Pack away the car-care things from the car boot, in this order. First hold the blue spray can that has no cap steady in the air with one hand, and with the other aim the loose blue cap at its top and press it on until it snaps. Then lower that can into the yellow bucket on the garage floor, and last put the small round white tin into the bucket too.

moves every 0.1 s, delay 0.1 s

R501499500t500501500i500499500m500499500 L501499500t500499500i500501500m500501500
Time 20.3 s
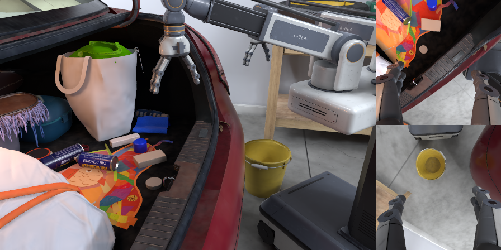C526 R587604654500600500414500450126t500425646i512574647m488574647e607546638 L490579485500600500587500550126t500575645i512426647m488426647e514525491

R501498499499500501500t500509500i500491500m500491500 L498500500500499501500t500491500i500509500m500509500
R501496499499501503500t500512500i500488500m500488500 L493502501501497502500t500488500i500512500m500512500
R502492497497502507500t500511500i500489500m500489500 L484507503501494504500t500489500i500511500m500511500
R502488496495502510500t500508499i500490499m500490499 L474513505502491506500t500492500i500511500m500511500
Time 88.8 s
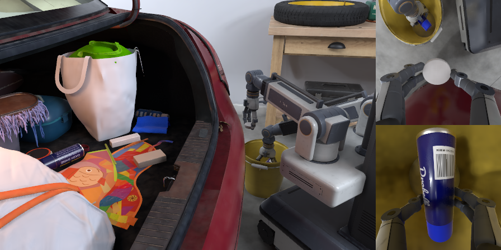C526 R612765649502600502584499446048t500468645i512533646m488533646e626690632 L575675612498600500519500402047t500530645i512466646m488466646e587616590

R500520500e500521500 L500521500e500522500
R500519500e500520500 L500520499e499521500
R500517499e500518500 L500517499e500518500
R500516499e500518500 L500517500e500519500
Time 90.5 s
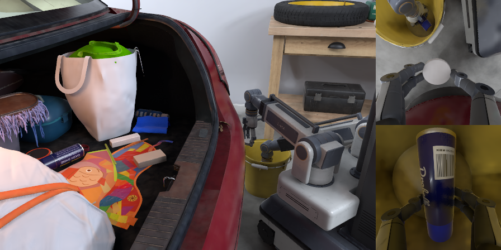C526 R612788649502600502584499446048t500468645i512533646m488533646e626713632 L575697612498600500519500402047t500530645i512466646m488466646e587640590

R500509498501499499500
R500508498
R500504499
R500500500500499500500
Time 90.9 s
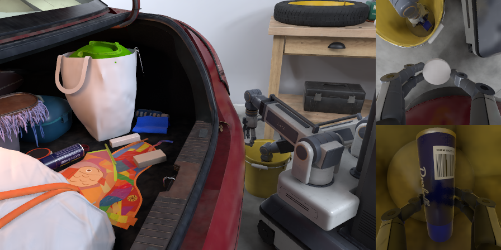C526 R612791648503600502585498447048t500468645i512533646m488533646e625717631 L575697612498600500519500402047t500530645i512466646m488466646e588640590

hold
hold
R500500500t500523493i500482496m500482496
R500501500t500508498i500494499m500494499
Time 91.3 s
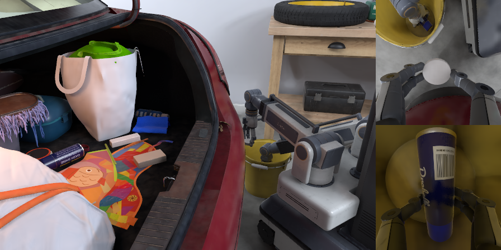C526 R612792648503600502585498448048t500468645i512533646m488533647e625717631 L575697612498600500519500402047t500530645i512466646m488466646e588640590

R500501500501501500500t500499500i500501500m500501500
Rt500498500i500502500m500502500
Rt500497500i500503500m500503500
R500498500t500497500i500504500m500504500
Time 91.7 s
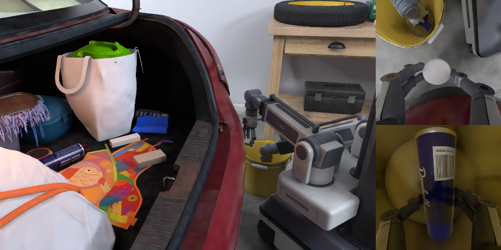C526 R612793648503600503585499447053t500465645i512535647m488535647e625718631 L575697612498600500519500402047t500530645i512466646m488466646e587640590

R500495500t500491500i500507500m500507500
R500491500t500493500i500505500
R500483500m500504500
R499474500
